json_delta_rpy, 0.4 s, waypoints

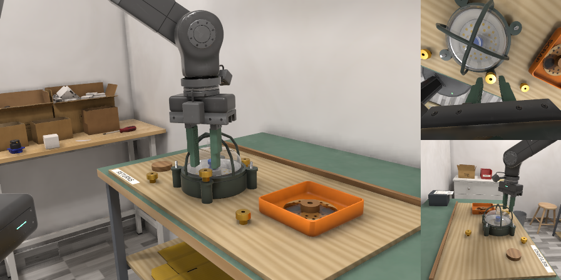R 543 67 90, 0 0 -100, 94 -34 0, 31. Camera 616 -608 298, -9 97 -24, 100 8 -5

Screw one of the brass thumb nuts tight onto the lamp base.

{"arm": {"position": {"x": 0.0, "y": 0.0, "z": -12.0}, "rotation": {"roll": 0.1, "pitch": 0.2, "yaw": 47.5}, "grip": 0.00}}
